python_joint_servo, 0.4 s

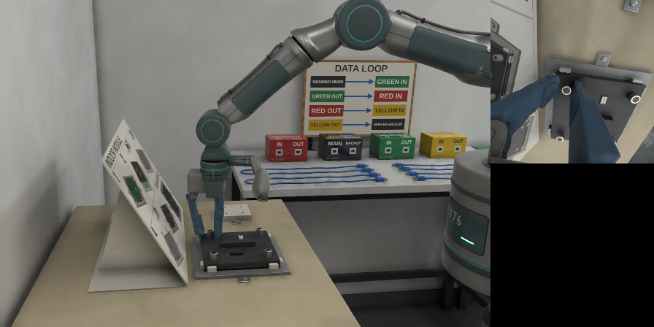R joints 11 66 66 0 47 -91, 712 -130 37, 0 0 -100, -99 17 0, 23. Torso joints 258. Base. Camera 822 932 498, -16 -95 -27, -99 16 2
arm.servo_j([0.190, 1.155, 1.156, 0.004, 0.827, -1.592])
arm.gripper.move(0.023)
torso.move(0.258)
base.move(0.000, 0.000, 0.000)

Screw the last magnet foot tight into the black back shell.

arm.servo_j([0.191, 1.158, 1.148, 0.004, 0.833, -1.789])
arm.gripper.move(0.009)
